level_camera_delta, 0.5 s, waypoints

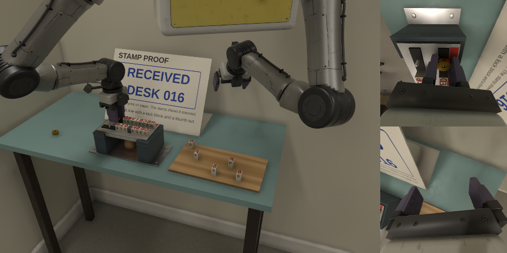R 140 460 1061, -11 82 57, 98 0 18, 94. L -265 556 1000, 0 100 0, 49 0 87, 24. Base. Camera 1422, 0 52 86, 100 0 0

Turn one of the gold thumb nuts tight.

R500500500 L500500500500470500490 B500500500
